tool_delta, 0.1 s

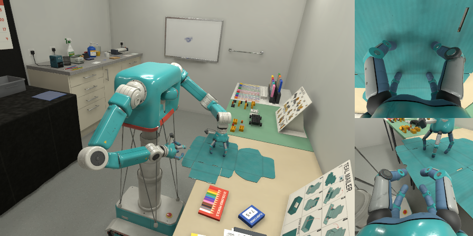R 55 671 1059, 68 31 66, 34 67 -66, 40, tips 0 -27 123, 26 0 123, 0 26 123, -27 0 123. L 288 716 1139, 0 100 0, -42 0 91, 89, tips 0 52 124, 52 0 123, 0 -51 123, -51 0 123. Base. Camera 1511, 2 41 91, 100 -5 0

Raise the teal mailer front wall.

R501501501500500500500i500500500m500500500r500500500 L500501507499499500503t500500500i500500501m500497500r500500500 B500500500
